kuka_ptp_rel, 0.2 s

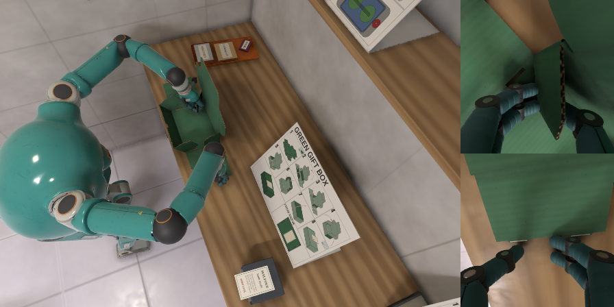R joints 134 67 -107 98 111 -76 56, 526 -200 868, -5 -3 -100, 100 -6 -5, 32, tips 0 -26 145, 12 23 146, -12 24 147. L joints 102 65 -63 105 -103 85 18, 576 169 868, 30 -3 -96, 67 -71 23, 0, tips 0 11 146, 12 -6 145, -12 -3 143. Torso joints 366. Base. Camera 399 -647 1979, 19 44 -88, 94 -35 3

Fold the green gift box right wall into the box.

R: PTP_REL {A1 0.01, A2 -0.19, A3 0.06, A4 -0.03, A5 0.02, A6 -0.03, A7 0.17}
R: GRIP(33.4)
L: PTP_REL {A1 -0.03, A2 0.05, A3 0.01, A4 0.01, A5 0.01, A6 -0.04, A7 -0.04}
SET_base({forward 0.0, left -0.1, turn_left -0.04})
